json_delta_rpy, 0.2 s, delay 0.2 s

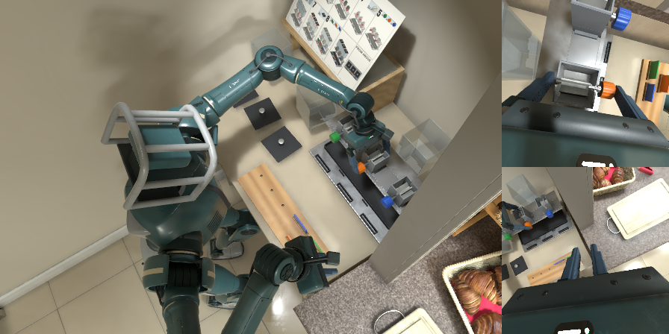R 420 -216 443, 56 14 -82, 25 -97 1, 20. L 601 162 193, 22 -41 -89, -87 -49 1, 110. Base. Camera 342 -406 1392, -9 42 -90, 99 -1 -11

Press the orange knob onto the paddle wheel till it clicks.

{"left": {"position": {"x": 0.1, "y": 0.2, "z": -4.2}}}
